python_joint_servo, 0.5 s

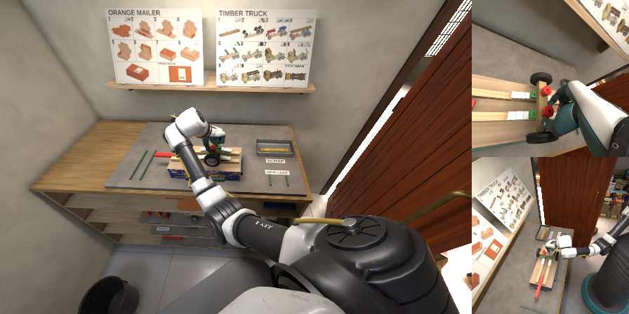R joints 39 -9 78 -41 -98 54, 572 -253 187, 0 1 -100, 47 -88 -1, 15, tips 14 25 124, 16 68 125, 7 43 67, -9 40 59, -21 39 54. Torso joints 445. Base. Head -33 46. Camera 61 -45 689, 59 -37 -72, -54 -84 0
arm.servo_j([0.679, -0.157, 1.366, -0.709, -1.705, 0.945])
arm.gripper.move(0.015)
arm.move_thumb(0.014, 0.025, 0.124)
arm.move_index(0.016, 0.068, 0.125)
arm.move_middle(0.007, 0.043, 0.067)
arm.move_ring(-0.009, 0.040, 0.059)
arm.move_little(-0.021, 0.039, 0.054)
torso.move(0.445)
base.move(0.000, 0.000, 0.000)
head.move(-0.567, 0.800)

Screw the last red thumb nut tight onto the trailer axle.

arm.servo_j([0.570, 0.092, 1.686, 0.129, -1.611, -0.038])
arm.gripper.move(0.016)
arm.move_thumb(0.015, 0.024, 0.124)
arm.move_index(0.016, 0.069, 0.125)
arm.move_middle(0.006, 0.043, 0.073)
arm.move_ring(-0.009, 0.039, 0.063)
arm.move_little(-0.021, 0.039, 0.059)
